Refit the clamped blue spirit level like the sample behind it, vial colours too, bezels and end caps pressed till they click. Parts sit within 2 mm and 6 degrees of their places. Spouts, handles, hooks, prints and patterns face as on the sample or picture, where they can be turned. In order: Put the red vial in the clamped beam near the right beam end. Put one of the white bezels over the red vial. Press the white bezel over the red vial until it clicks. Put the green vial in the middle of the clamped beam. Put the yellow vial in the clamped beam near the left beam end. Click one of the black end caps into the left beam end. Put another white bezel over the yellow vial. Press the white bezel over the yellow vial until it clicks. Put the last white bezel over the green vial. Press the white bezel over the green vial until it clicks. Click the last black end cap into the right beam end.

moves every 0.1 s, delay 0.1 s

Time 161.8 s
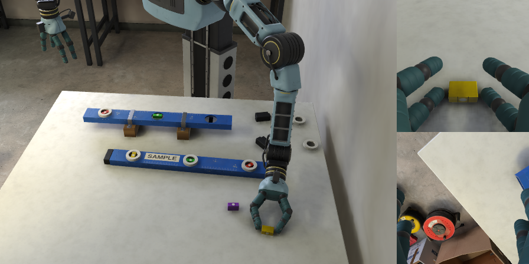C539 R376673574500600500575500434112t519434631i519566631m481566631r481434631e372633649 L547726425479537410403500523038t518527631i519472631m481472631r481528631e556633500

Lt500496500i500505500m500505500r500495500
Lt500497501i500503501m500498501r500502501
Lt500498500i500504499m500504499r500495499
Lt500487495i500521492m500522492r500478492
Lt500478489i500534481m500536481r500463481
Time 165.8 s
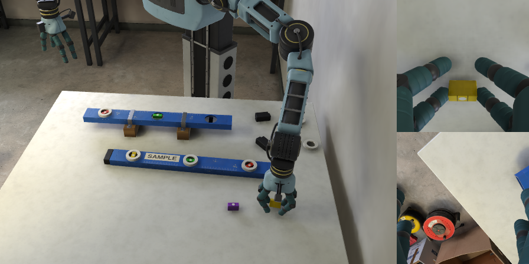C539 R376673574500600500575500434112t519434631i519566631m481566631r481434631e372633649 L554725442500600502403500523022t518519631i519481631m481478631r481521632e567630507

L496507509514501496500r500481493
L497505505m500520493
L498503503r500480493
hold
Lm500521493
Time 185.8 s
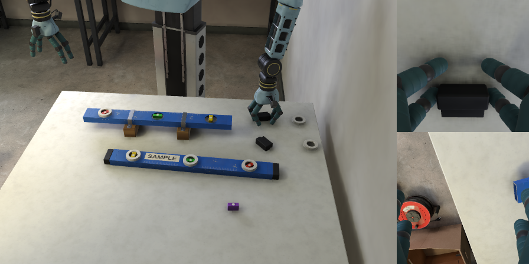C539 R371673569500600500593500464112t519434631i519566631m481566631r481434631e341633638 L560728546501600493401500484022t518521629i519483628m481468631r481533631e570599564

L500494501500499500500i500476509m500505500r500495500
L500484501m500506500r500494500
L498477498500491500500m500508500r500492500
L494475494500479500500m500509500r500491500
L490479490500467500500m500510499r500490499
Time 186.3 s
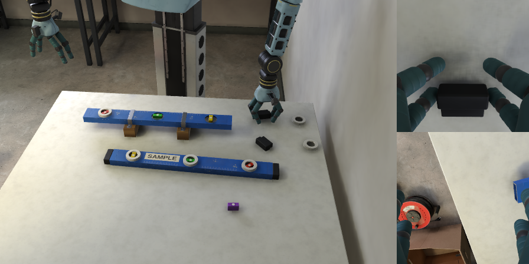C539 R371673569500600500593500464112t519434631i519566631m481566631r481434631e341633638 L560724546502600493402500482038t518528631i519474631m481467632r481534632e568595564

L487485486500460500500m500511498r500489498
L486491484500457500500m500512498r500488498e501500501
L485494483500455500500r500487498
L485495482500455500500m500513498
L484496482500454500500m500514497r500486497
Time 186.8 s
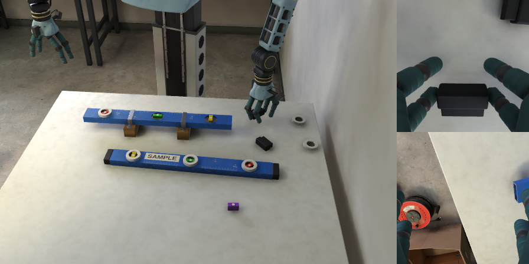C539 R371673569500600500593500464112t519434631i519566631m481566631r481434631e341633638 L555719540505600495425500434040t518528631i519472631m481467632r481533632e567592564

L484497482500456500500m500515497r500485497
L484498482500459500500m500516497r500484497
L486501484500466500500m500516496r500483496
L489503486500474500500m500517496
L492504491499484500500m500518496r500482496
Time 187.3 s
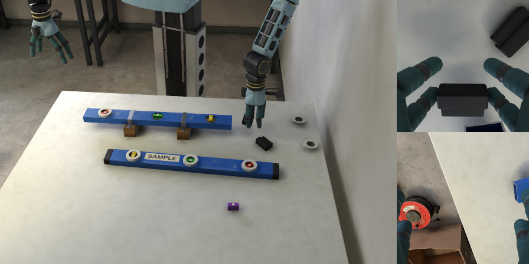C539 R371673569500600500593500464112t519434631i519566631m481566631r481434631e341633638 L549718533507600499477501403040t518528631i519472631m481467632r481533632e570599566

L496502495499492500500m500519495r500481495
Lm500520495
Lr500480495
Lm500521495r500479495
Lm500522495r500478495
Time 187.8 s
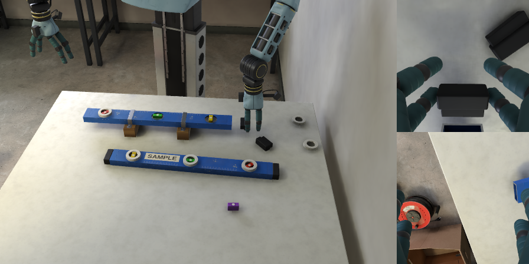C539 R371673569500600500593500464112t519434631i519566631m481566631r481434631e341633638 L547719530507600500491500400040t518528631i519472631m481467631r481533631e571603566

L499500501r500477494
L493500501500500501500m500523494
L487500502500500502500m500524494r500476494
L483499502r500475493
L483499503500500502500m500525493
L485499503m500526493r500474493
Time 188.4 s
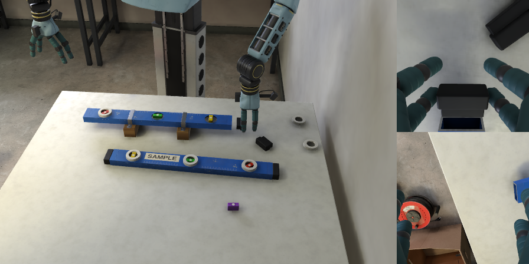C539 R371673569500600500593500464112t519434631i519566631m481566631r481434631e341633638 L543719530506600500491500400040t518528631i519472631m481467631r481532631e572604566

L487500502m500527493r500473493
L490500502m500528492r500472492
L493499502
L495499502m500529492r500471492
Lm500530491r500470491
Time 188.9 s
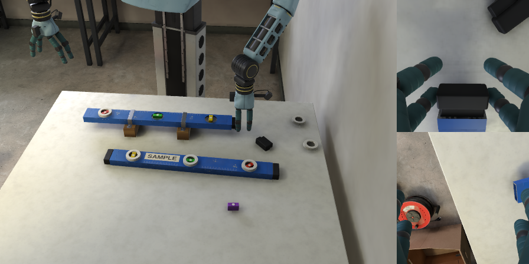C539 R371673569500600500593500464112t519434631i519566631m481566631r481434631e341633638 L539719531505600500491500400040t518528631i519472631m481468631r481532631e572607566

hold
Lm500531491r500469491
Lm500532490r500469490
Lr500468490
Lm500533489r500467489
hold
Lm500534489r500466489
L501499501m500535488r500465488
hold
Lm500536488r500464488
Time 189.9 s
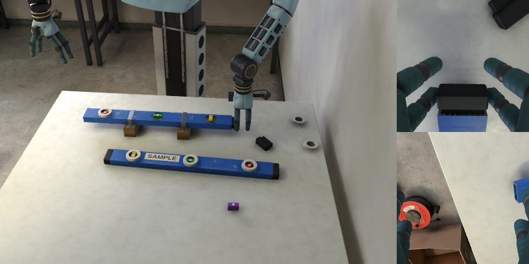C539 R371673569500600500593500464112t519434631i519566631m481566631r481434631e341633638 L538719531504600500491500400040t518528631i519472631m481468631r481532631e572607566

Lm500537487r500464487
Lr500463487
Lm500538486r500463486
L498500501r500462486
L495500502m500539486
L492499502m500539485r500461485
L490499502m500540485r500460485
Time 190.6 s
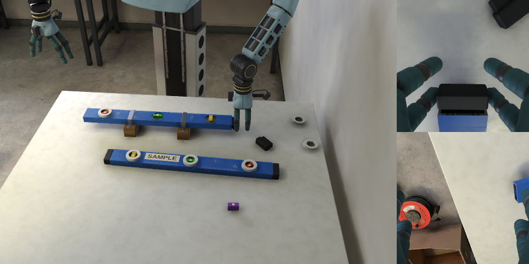C539 R371673569500600500593500464112t519434631i519566631m481566631r481434631e341633638 L537719531505600500491500400040t518528631i519472631m481468631r481532631e572607566

L490499502m500540484r500460484
L489499502500500500500m500541484r500459484
L488500502
L487500502m500542483r500458483
L486500503
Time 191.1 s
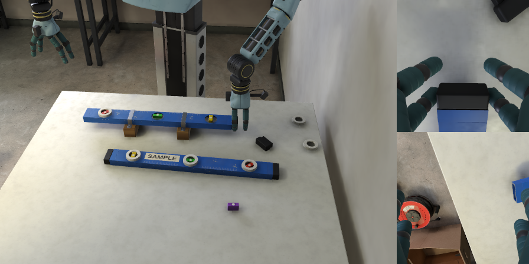C539 R372673569500600500593500465112t519434631i519566631m481566631r481434631e341633638 L536719531506600500492501400040t518528631i519472631m481468631r481532631e573610567

hold
L489500502
L495499502
L500499501
L504499501
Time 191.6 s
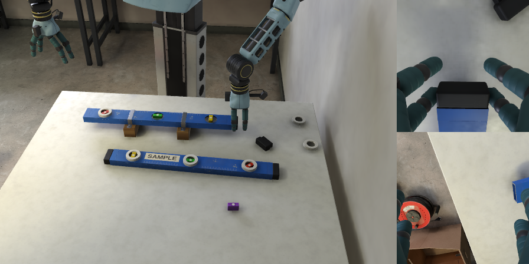C539 R371673569500600500593500464112t519434631i519566631m481566631r481434631e341633638 L535719531506600500491501400040t518528631i519472631m481468631r481532631e573610567

L506499500
hold
hold
hold
hold
Lt500513501i500486500m500531490r500469490
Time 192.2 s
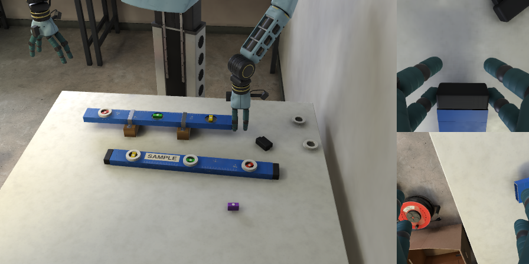C539 R370673569500600500593500464112t519434631i519566631m481566631r481434631e341633638 L536719531504600500491500400040t518528631i519472631m481468631r481532631e572608566

L502500501t500524501i500476500m500519497r500481497
Lm500516498r500484498
L502500501m500512499r500488499
L502500501m500509499r500491499
L501500501m500505500r500494500
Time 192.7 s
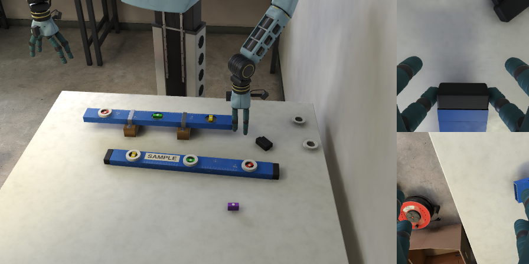C539 R371673569500600500593500464112t519434631i519566631m481566631r481434631e341633638 L536719531504600500491500400084t518551632i519450631m481467632r481533632e572608566

Lm500501500r500498500
L501497501m500498501r500501501
L502487501m500494500r500504500
L505477500500499500500m500491500r500507500
L520474495500492500500m500486499r500511499
L539478489500483501500m500487499r500513499
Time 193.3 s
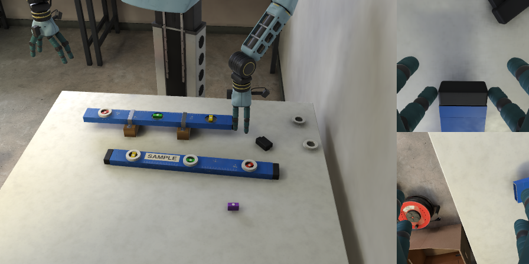C539 R371673569500600500593500464112t519434631i519566631m481566631r481434631e341633638 L536716531505600500492500400087t518552632i519448631m481462633r481537633e572604566

L557488484500474501500m500490499r500511499
L567496481499468502500m500494499r500508499
L571502481499465501500
L572505480499463501500
L571507481499462501500
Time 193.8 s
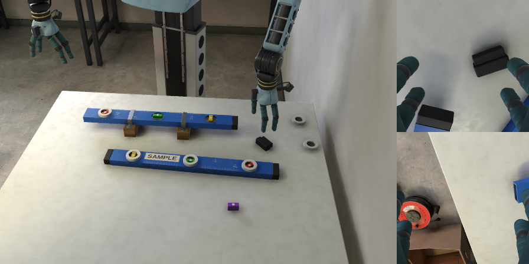C539 R371673569500600500593500464112t519434631i519566631m481566631r481434631e341633638 L558711525502600501526501404087t518552632i519448631m481449631r481551631e571595568

L571508481498463501500
L567509483498467500500
L562511484499472500500
L549512488499480500500
L535512492499487500500
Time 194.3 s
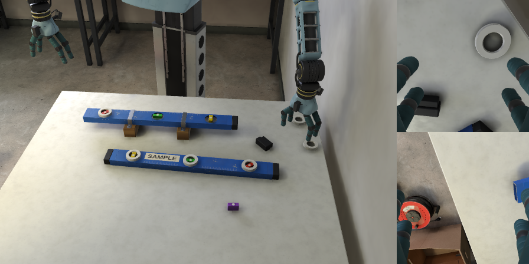C539 R371673569500600500593500464112t519434631i519566631m481566631r481434631e341633638 L586715516500600500569500428087t518552632i519448631m481448631r481552631e573605569

L520509496
L509505499500497499500
hold
L500500502
hold
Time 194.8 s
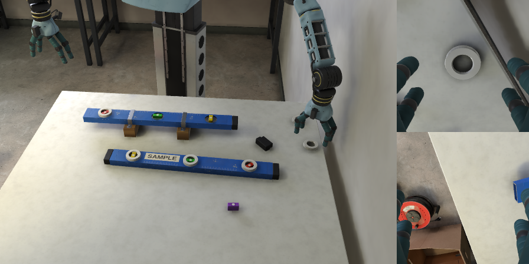C539 R371673569500600500593500464112t519434631i519566631m481566631r481434631e341633638 L596718514499600500577500436087t518552632i519448631m481448631r481552631e573614568

hold
L499504501500499500500t500490500i500511500m500511500r500488500
L499509501500497500500
L499513501500496500500t500490500i500511500m500511500r500489500
L499514501t500490500i500511500m500511500r500489500
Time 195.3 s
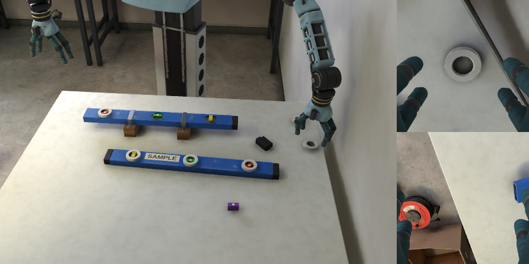C539 R371673569500600500593500464112t519434631i519566631m481566631r481434631e341633638 L596720514500600500578500437074t518545632i519455631m481455631r481545631e573615568

L500514501499498499500t500497500i500506500m500506500r500494500
L499513501t500487498i500521497m500521497r500478497
L500512501t500498499i500504499m500504499r500496499
L499511502500500500500t500485497i500521495m500521495r500479495
L500509502t500502501i500494501m500494501r500507501
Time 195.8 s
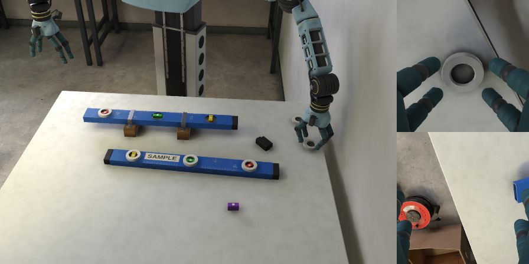C539 R371673569500600500593500464112t519434631i519566631m481566631r481434631e341633638 L596726514500600500580500440044t518532631i519472630m481472630r481527630e573621568

L500507501t500503501
L500504501i500488502m500488502r500513502
Lr500507501
Lm500497500r500502500
Li500499500m500499500
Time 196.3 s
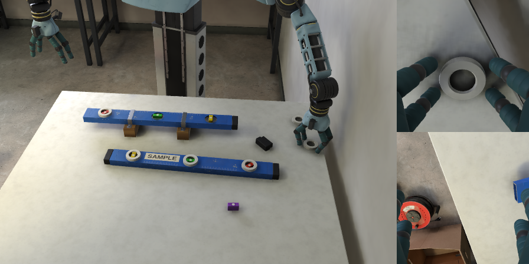C539 R371673569500600500593500464112t519434631i519566631m481566631r481434631e341633638 L596729514500600500580500440051t518534631i519467631m481467631r481534631e572625568

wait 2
Lt500488500i500512500m500512500r500488500
hold
Lt500488500i500512500m500512500r500488500
Lt500496499i500506499m500506499r500494499
Lt500492497i500512496m500512496r500489496
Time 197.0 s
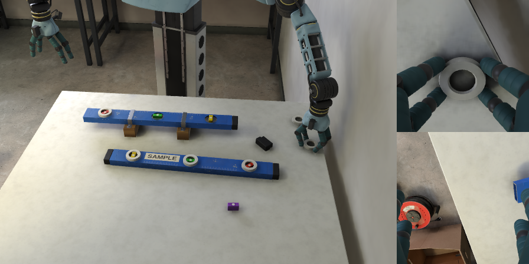C539 R371673569500600500593500464112t519434631i519566631m481566631r481434631e341633638 L596729514500600500580500440033t518524632i519475632m481475632r481524632e572625568

Lt500488495i500519493m500519493r500482493
L500492501t500487495i500519493m500520493r500482493
L500481501500501500500t500488496i500518494r500483494
L493467502500506500500
L481456505500513500500
L462456510500521500500
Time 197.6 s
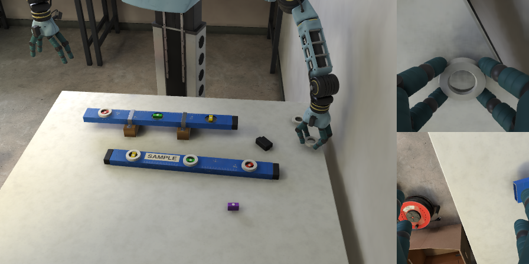C539 R371673569500600500593500464112t519434631i519566631m481566631r481434631e341633638 L595724514500600500579500438029t519522630i519477631m481476631r481522630e573619568

L444465515500528500500
L431477518501533500500
L424486519501535501500
L422491519501537501500
L422493519500538501500
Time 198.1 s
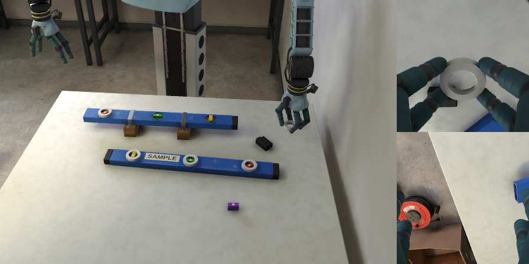C539 R371673569500600500593500464112t519434631i519566631m481566631r481434631e341633638 L574711519501600500550499414029t519522630i519477631m481476631r481522630e572598568

L422494519500539501500
L422494519500539501500
L422494519501538501500
L421495518500537502500
L423497518500533502500
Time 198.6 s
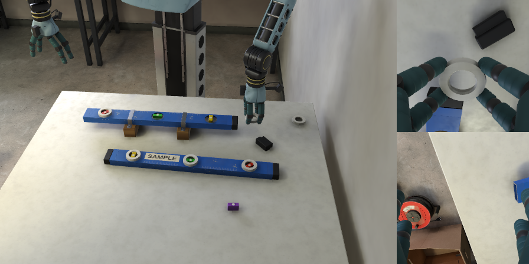C539 R371673569500600500593500464112t519434631i519566631m481566631r481434631e341633638 L542709526501600500498500400029t519522630i519477631m481476631r481522630e569595566

L427498517500529501500
L439500513499522501500
L454503509499514501500
L470504506
L484504504
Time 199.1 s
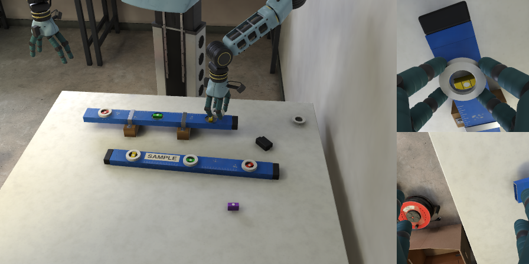C539 R371673569500600500593500464112t519434631i519566631m481566631r481434631e341633638 L514709532500600500460500408029t519522630i519477631m481476631r481522630e573619567

hold
hold
hold
hold
L500503501
L500507501501500500500
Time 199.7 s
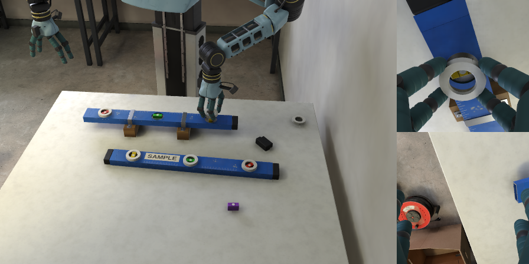C539 R371673569500600500593500464112t519434631i519566631m481566631r481434631e341633638 L510710533500600500458500409029t519522630i519477631m481476631r481522630e572627569

L500510501
L501509501
L501507501t499490497i501518493m501519493r501483494
L500505501i501518493m501519493r501483494
Li501518493m501519493r501483494
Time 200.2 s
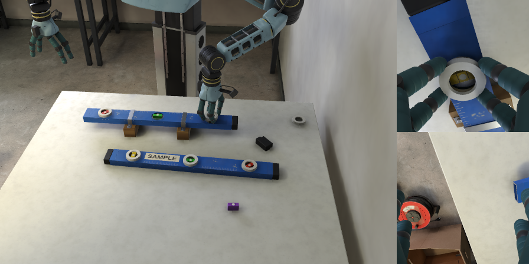C539 R371673569500600500593500464112t519434631i519566631m481566631r481434631e341633638 L510713533500600501458501409029t519522630i519477631m481477631r481522630e571631570

L500501501i501518494m501518493r501483494
Li501518494m501518493r501483494
Li501518494m501518493r501483494
Li501518494m501518494r501483494
Li501518494m501518494r501483494
Lt500495499i501509498m501509498r501491498
Lt500501500i500500499m500500499r500501500
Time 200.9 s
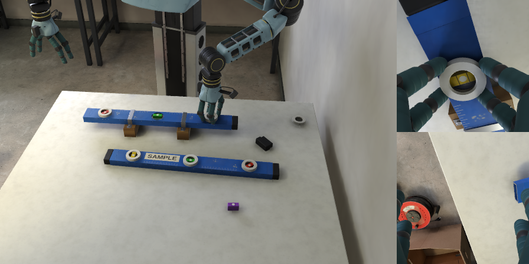C539 R371673569500600500593500464112t519434631i519566631m481566631r481434631e341633638 L510714533500600501458501409029t519523630i519477630m481477630r481522630e571632570

Lt500502500i500498500m500498500r500502500
Lt500504500i500496500m500496500r500504500
Lt500506500i500494500m500494500r500507500
Lt500507500i500493500m500493500r500509500
Lt500504501m500495501r500509501
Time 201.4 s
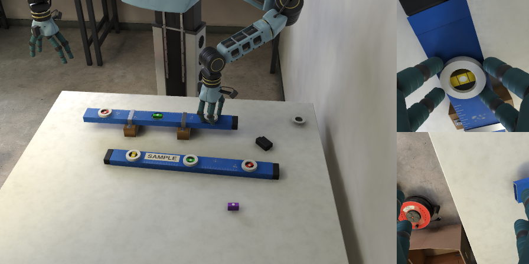C539 R371673569500600500593500464112t519434631i519566631m481566631r481434631e341633638 L510714533500600501458501409040t519529630i519472630m481471630r481527630e571631570

Li500497501m500498501r500507501
L500495501i500499501r500505501
L500489501499500500500
L500486501r500500499
Lr500498500
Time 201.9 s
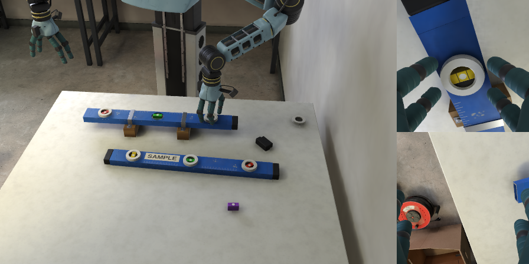C539 R371673569500600500593500464112t519434631i519566631m481566631r481434631e341633638 L510712533500600500458500409047t519531631i519468631m481468631r481535631e571630570

Lr500497500
hold
hold
L501499501t499494500i500506500m500506500r500494500
Lt499488500i500512500m500512500r500488500
Lt500487500i500512500m500512500r500488500
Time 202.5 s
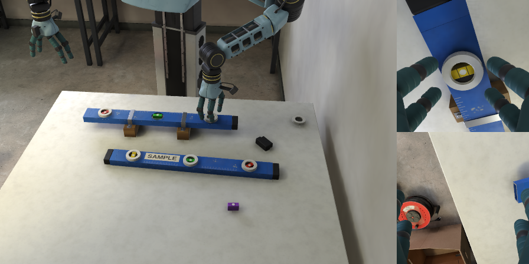C539 R371673569500600500593500464112t519434631i519566631m481566631r481434631e341633638 L510710533500600500458500409045t519530631i519469631m481469631r481532631e572628569

Lt500489500i500513500m500512500r500487500
Li500506500m500506500r500494500
Li500505500m500505500r500494500
L500500501t500494498i500508497m500509497r500492497
L500502501t500499500i500502500m500502500r500498500
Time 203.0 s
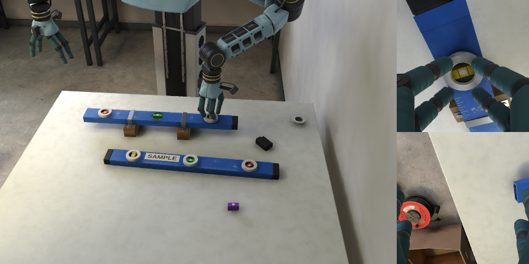C539 R371673569500600500593500464112t519434631i519566631m481566631r481434631e341633638 L510710533500600500458500409016t519516631i519483631m481483631r481517631e572627569

L500504501
L501505501
L500506501
L500507501t500501500m500499500
L500509501
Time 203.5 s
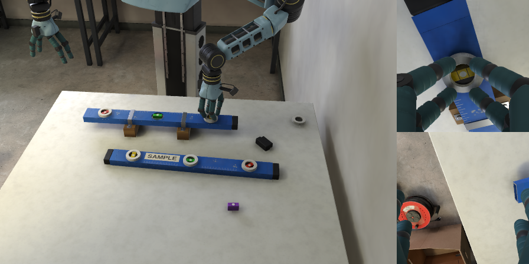C539 R371673569500600500593500464112t519434631i519566631m481566631r481434631e341633638 L510711533500600500458500409012t518514631i519485631m481486631r481515631e572629569

L500510501t500502500
L500512501
hold
Lm500498501
Lt500502501
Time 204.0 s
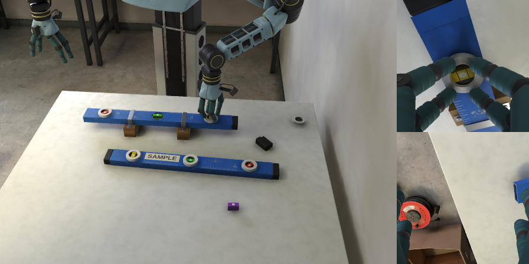C539 R371673569500600500593500464112t519434631i519566631m481566631r481434631e341633638 L510712533500600499458499409012t519514630i519485630m481486630r481515630e572630570

Lt500503501
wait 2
L501505501t500518500i500485501m500483501r500515501
L501497501t500527500i500475501m500473501r500525501
L504489502500498500500t500529499i500471500m500470500r500529500
L511481503500495500500t500510500i500479500m500483500r500516500
L527483508500488500500t500498500i500496499m500498499r500502499e498419484
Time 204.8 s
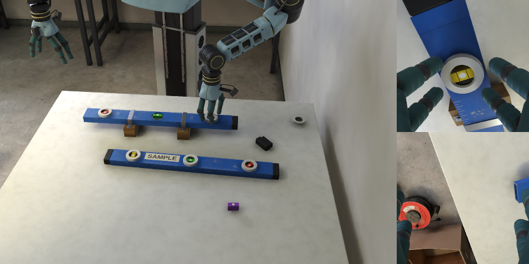C539 R370674569500600500593500464112t519434631i519566631m481566631r481434631e341633638 L510711533500600500459500409054t519537631i519467631m481466631r481533632e572628569

L544490511500481500500t500493501i500504500m500505500r500496500
L559498513500473500500i500506500m500506500r500495500
L567501512500468500500
L570504512500465500500
L569505513500464500500
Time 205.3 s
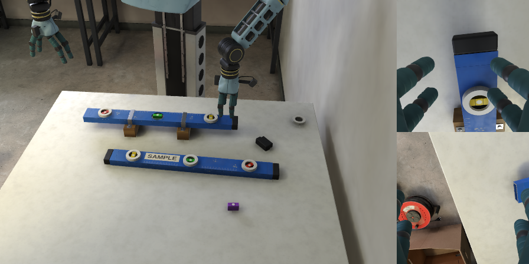C539 R370673569500600500593500464112t519434631i519566631m481566631r481434631e341634638 L527708537500600500485500401053t519535631i519465631m481465631r481535631e568595565

L568506513500463500500
L567507513500463499500
L567507513500463499500
L567507513500463499500
L568508514500465499500
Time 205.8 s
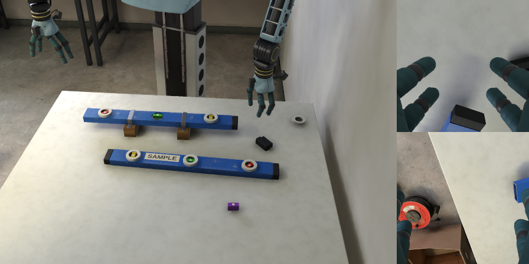C539 R371673569500600500593500464112t519434631i519566631m481566631r481434631e341634638 L556711542499600500537500407053t519534631i519465631m481466631r481534631e567585569

L568509514500466499500
L565510514500470499500
L560511513500474499500
L547512511501482499500
L533511508500489499500
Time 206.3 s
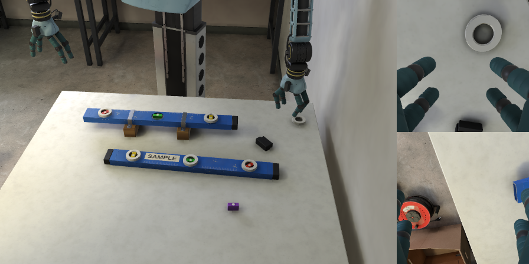C539 R371673569500600500593500464112t519434631i519566631m481566631r481434631e341634638 L583715547500600500575500434053t519534631i519465631m481466631r481534631e573590577

L519508505
hold
L503501501500500500500
hold
hold
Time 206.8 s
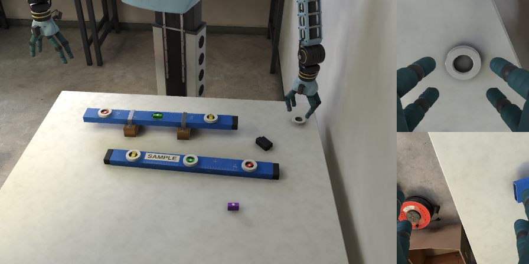C539 R371673569500600500593500464112t519434631i519566631m481566631r481434631e341634638 L592718548500600500581500441053t519534631i519465631m481466631r481534631e575594578

L499499501
hold
L499501501
L500508501500497500500
L500517501500494500500
L500523501500494500500
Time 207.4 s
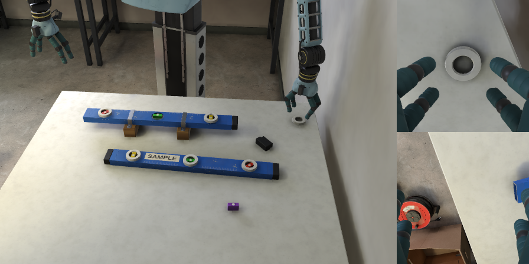C539 R371673569500600500593500464112t519434631i519566631m481566631r481434631e341634638 L592720548500600500582500442053t519534631i519465631m481466631r481534631e575595578

L500524501
L499520501
L499514501
hold
L500503501
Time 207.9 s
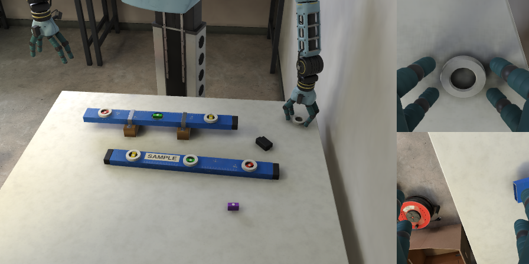C539 R371673569500600500593500464112t519434631i519566631m481566631r481434631e341634638 L592728548500600500584500446053t519534631i519465631m481466631r481534631e576603575

hold
hold
hold
Lt500494500i500506500m500506500r500494500
Lt500488500i500512500m500512500r500488500
Lt500488500i500512500m500512500r500488500
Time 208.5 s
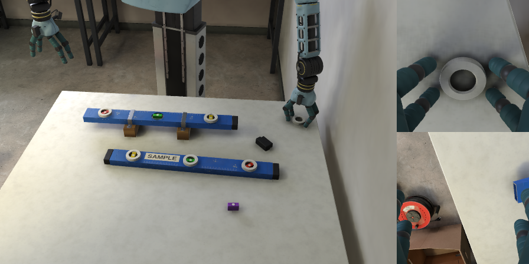C539 R371673569500600500593500464112t519434631i519566631m481566631r481434631e341634638 L592729548500600500584500446047t519532631i519468631m481468631r481532631e576604575

Lt500498500i500502500m500502500r500498500
Lt500495498i500508498m500508498r500492498
Lt500490496i500515495m500516495r500485495
Lt500487496i500520494m500520494r500480494
Lr500481494
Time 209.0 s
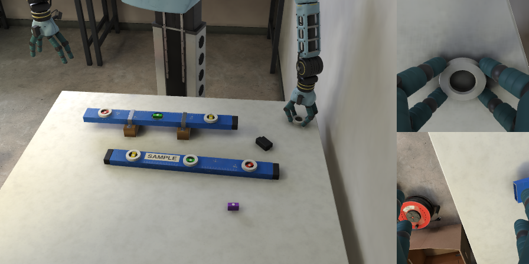C539 R371673569500600500593500464112t519434631i519566631m481566631r481434631e341634638 L592729548500600500584500446030t519523630i519476630m481476630r481524631e576604575

Le503502506
hold
Le504502510
L500490501
L500478501500501499500
